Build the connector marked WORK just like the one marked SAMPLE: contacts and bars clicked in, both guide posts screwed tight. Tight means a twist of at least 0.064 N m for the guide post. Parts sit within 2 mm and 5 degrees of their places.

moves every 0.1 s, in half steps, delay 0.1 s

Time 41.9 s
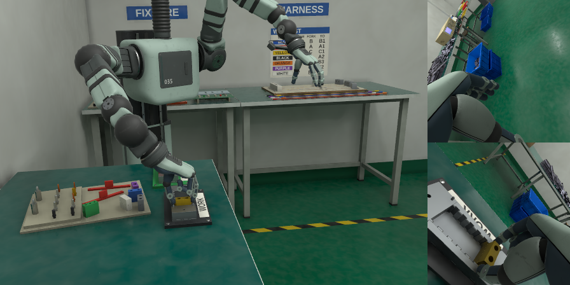C516 R482590458503600501599497511021t513516605i513563606m505537555r492535549e424514510 L581542588499600501434499575081t513510603i518411604m503411605r489410602e510457619

Rm500500504r500499504
Rm500500505r500499505
Rt500499500m500500505r500499505
Rt500501500
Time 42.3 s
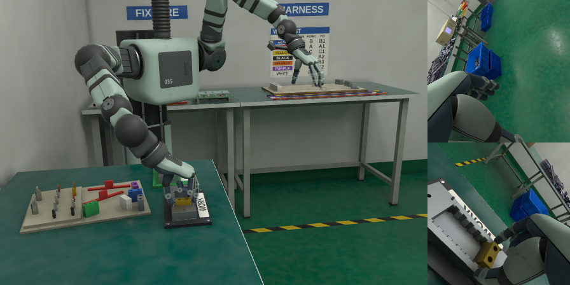C516 R482590458503600501599497511027t512511605i513566606m505537559r492534552e424514510 L581543588499600501434499575081t513510603i518411604m503411605r489410602e510457619

Rm500500502
Rr500500501
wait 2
R500494504
R500488504
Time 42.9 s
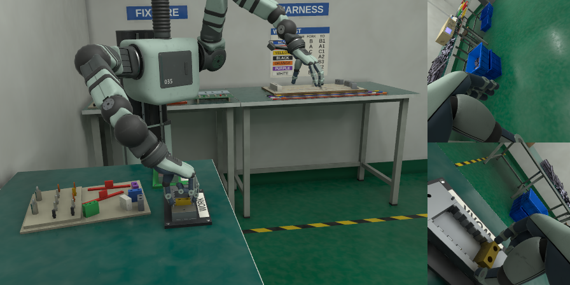C516 R482590458503600501599497511027t513512605i513566606m505537562r492534555e424514510 L581542588499600501434499575081t513510603i518411604m503411605r489410602e510457619

R500482504
R498476504500502500500
R486472503500512500500
R472470503500528500500
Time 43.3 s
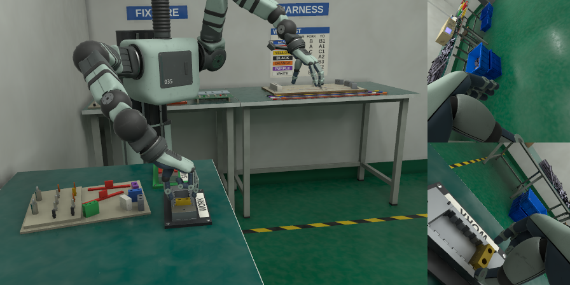C516 R482586458503600501599497510027t513512605i513566606m505537562r492534555e423512510 L581543588499600501434499575081t513510603i518411604m503411605r489410602e510457619

R456476504500548500500
R448486505500566500500
R444494507500576502500
R444498505500578502500
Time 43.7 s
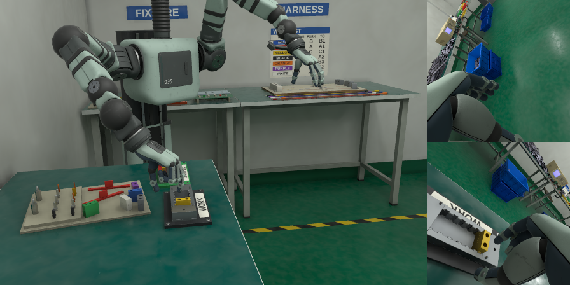C516 R470582458503600500593497465027t513512605i513566606m505537562r492534555e406500514 L581542588499600501434499575081t513510603i518411604m503411605r489410602e510457619

R444498503500578502500
R444500503500578502500e457494514
R444500503500578502500e469498510
R444500503500578502500
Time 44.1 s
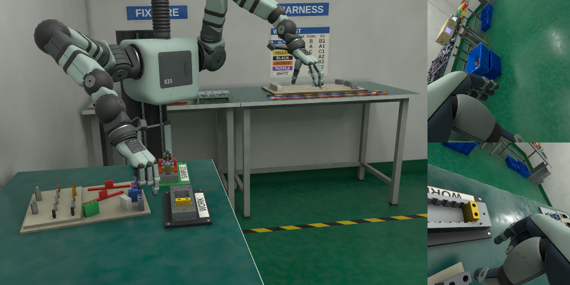C516 R460583459502600499565498424027t513512605i513566606m505537562r492534555e397498517 L581543588499600501434499575081t513510603i518411604m503411605r489410602e511457619

R444498503500578502500
R444500503502580502500
R446500503502580500500
R444500503500578500500
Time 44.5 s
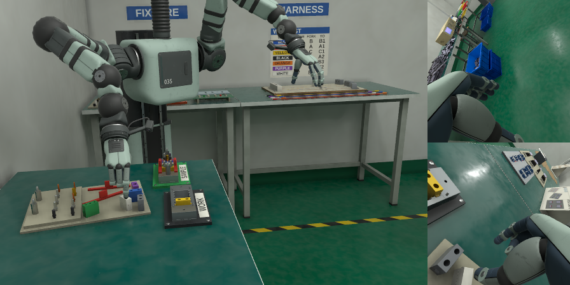C516 R448583459501600499513499401027t513512605i513566606m505537562r492534555e396496518 L581542588499600501434499575081t513510603i518411604m503411605r489410602e511457619

R444500503500578502500
R444502503502580502500
R444506505502580500500
R446508505502576500500
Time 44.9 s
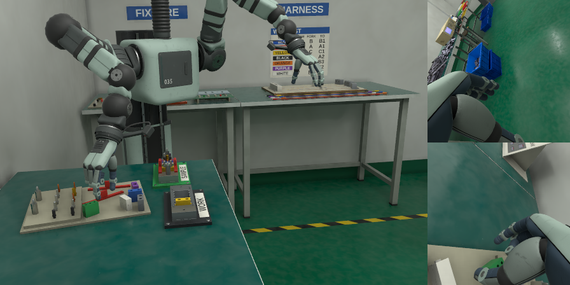C516 R436584459500600499457499410027t513512605i513566606m505537562r492534555e405495516 L581542588499600501434499575081t513510603i518411604m503411605r489410602e510457619

R458512504500556500500
R474516503500532500500
R488512503500514500500
hold
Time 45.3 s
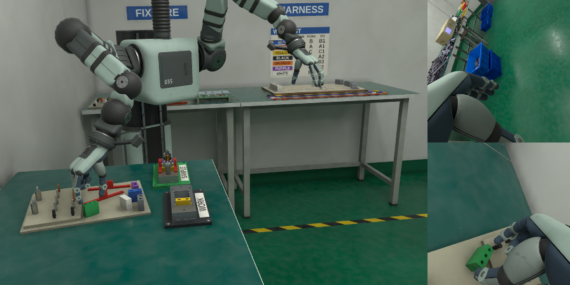C516 R428587459500600500428500430027t513512605i513566606m505537562r492534555e412498514 L581542588499600501434499575081t513510603i518411604m503411605r489410602e510457619

hold
hold
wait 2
R500498500
hold
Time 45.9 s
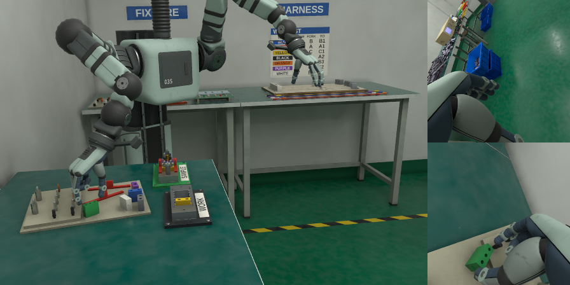C516 R428587459500600500428500430027t513512605i513566606m505537562r492534555e412498514 L581542588499600501434499575081t513510603i518411604m503411605r489410602e510457619

hold
hold
R498508502
R496516502500500502500
R496518502e504518494
